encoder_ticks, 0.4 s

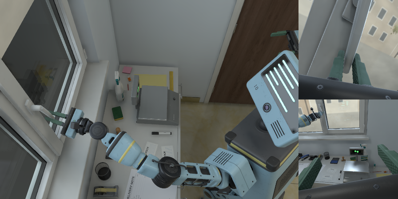R joints 59 73 34 116 -53 75 -8, 296 -346 1445, 59 81 -7, 80 -57 16, 110. L joints -24 129 42 44 -138 18 82, 652 728 1473, 82 55 14, 52 -82 23, 17. Torso joints 468. Camera 17 747 2316, 43 -36 -83, -65 -76 0
2722,2875,2429,3373,1447,2900,1961,110,1771,3512,2526,2548,478,2258,2986,17,468

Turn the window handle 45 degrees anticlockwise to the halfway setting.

2722,2875,2429,3372,1448,2899,1961,110,1698,3553,2653,2511,375,2295,3187,0,468
